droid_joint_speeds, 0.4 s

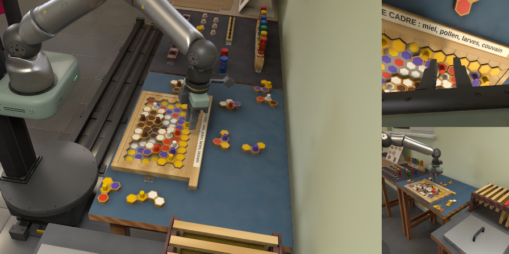R joints -9 50 -45 72 30 73 -58, 627 -181 70, -7 -4 -100, 39 -92 1, 26. Torso joints 348. Base. Camera 700 -995 779, -7 74 -67, 99 14 6

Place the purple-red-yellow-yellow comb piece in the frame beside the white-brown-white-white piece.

[0.26, 0.36, 0.14, -0.75, 0.33, 0.08, 0.40, 0.76, 0.000, 0.000, 0.000, 0.000]
